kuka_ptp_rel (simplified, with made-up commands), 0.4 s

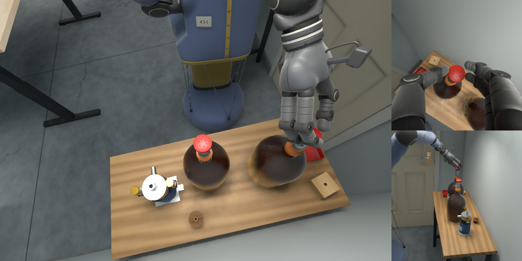R joints 145 15 -112 113 -52 2 -116, 740 149 386, 63 29 -72, 58 -79 19, 36, tips 0 -30 176, 15 26 177, -15 31 179. Torso joints 468. Base. Camera 873 -78 753, -39 -6 -92, 5 99 -9

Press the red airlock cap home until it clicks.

PTP_REL {A1 0.95, A2 -1.65, A3 1.59, A4 -1.32, A5 -1.07, A6 1.69, A7 1.15}
GRIP(44.5)
SET_thumb({thumb_x 0.0, thumb_y -2.2, thumb_z 0.2})
SET_index({index_x 0.0, index_y 4.7, index_z 0.0})
SET_middle({middle_x 0.0, middle_y 1.7, middle_z -0.8})
